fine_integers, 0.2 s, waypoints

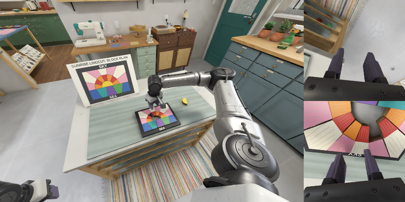R 403 -449 817, 0 0 -100, 37 93 0, 39. L 520 132 821, 0 1 -100, 35 94 1, 42. Base. Head -60 47. Camera 199 -69 1324, 34 -59 -74, -87 -50 0
40255,-44872,81681,5974,30818,28,3902,52001,13172,82073,5587,30892,94,4213,0,0,0,-10493,8287

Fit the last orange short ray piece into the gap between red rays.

42128,-48734,82022,4345,31096,31,4611,52026,13159,82071,5586,30893,95,4213,-18,-15,-1,-10466,8291
